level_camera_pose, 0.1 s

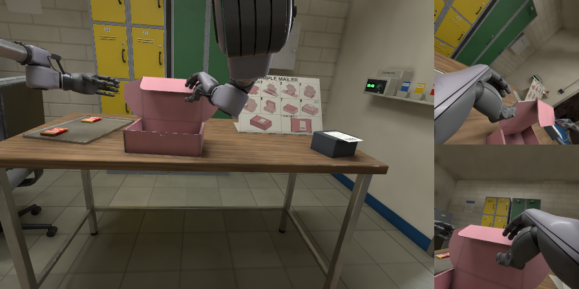R -92 94 791, -65 47 60, 3 -77 63, 39, tips 15 20 124, 23 74 125, 5 74 125, -13 74 122, -34 75 109. L -387 92 877, 99 14 -4, -4 0 -100, 30, tips 15 -25 124, 22 -69 125, 5 -70 125, -13 -70 122, -33 -71 109. Base. Camera 1097, 2 33 94, 100 -6 0
R477523448435547560503423563039t500500500i500500500m500500500r500500500l500500500 L403523469599514496496500400030t500500500i500500500m500500500r500500500l500500500 B500500500

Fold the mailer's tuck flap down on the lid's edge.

R477520447435548558503425566031t500504500i500496500m500497500r500497500l501496500 Lr500499500
